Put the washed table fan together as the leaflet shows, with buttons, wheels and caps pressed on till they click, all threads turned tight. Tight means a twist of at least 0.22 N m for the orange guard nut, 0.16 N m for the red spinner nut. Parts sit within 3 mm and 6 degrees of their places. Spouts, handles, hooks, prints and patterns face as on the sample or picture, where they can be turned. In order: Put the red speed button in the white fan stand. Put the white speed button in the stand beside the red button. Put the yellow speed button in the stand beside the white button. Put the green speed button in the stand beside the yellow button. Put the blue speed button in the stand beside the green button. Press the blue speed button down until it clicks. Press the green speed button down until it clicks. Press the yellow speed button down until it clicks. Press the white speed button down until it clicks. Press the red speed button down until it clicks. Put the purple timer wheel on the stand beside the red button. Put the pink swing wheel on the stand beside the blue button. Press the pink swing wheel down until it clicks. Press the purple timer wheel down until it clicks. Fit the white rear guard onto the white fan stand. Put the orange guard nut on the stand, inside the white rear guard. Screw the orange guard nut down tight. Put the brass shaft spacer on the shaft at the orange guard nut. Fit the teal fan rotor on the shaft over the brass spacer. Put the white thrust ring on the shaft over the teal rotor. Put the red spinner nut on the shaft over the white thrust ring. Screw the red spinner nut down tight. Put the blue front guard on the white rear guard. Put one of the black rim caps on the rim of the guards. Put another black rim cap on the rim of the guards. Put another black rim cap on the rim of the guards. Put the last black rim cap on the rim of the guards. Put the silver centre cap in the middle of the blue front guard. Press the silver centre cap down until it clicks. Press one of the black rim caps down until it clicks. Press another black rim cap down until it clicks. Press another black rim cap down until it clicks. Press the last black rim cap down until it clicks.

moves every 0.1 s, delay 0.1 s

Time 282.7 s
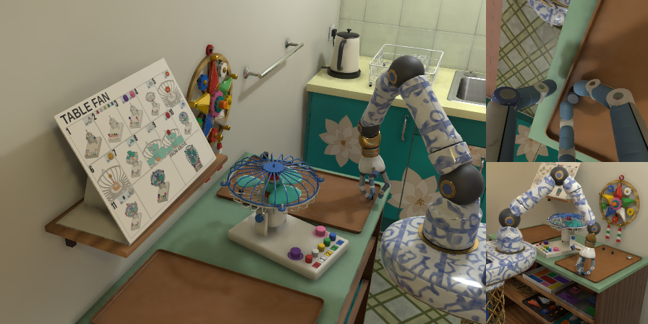C528 R624739648517598488419521554024t500477646i516509647m484509647e622614605

R489463494500495500500
R483455487500492500500m502500500
R477451481500490500500
R473450476500488500500
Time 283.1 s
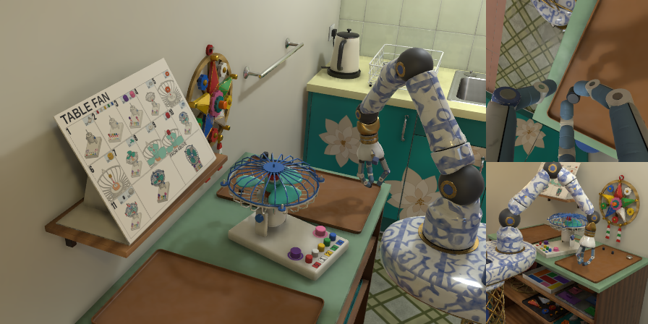C528 R620723645518598490415520549024t500477646i516509647m484509647e624606595

R470452474499486499500
R468454472499485499500
R466456470499485500500
R466459468499485500500
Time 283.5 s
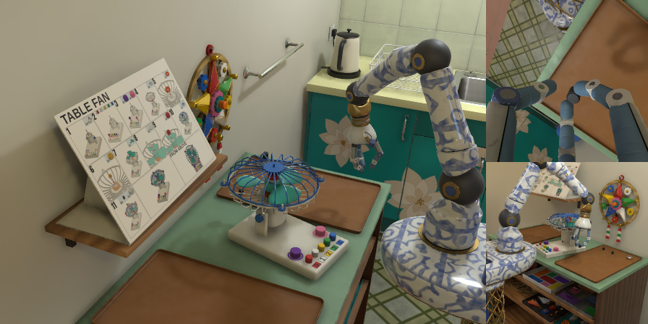C528 R608703634520598494407521531024t500477646i516509647m484509648e628596579

R463461467499485500500
R461465465499485500500
R461469464499485500500
R459473462499486500500
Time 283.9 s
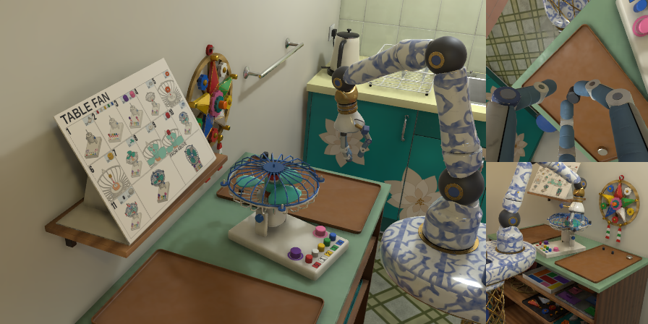C528 R593686620521598499403521509024t500477646i516509647m484509648e632591568

R458480460499487500500
R461494462499489500500
R467508468499492500500
R479517481500495500500
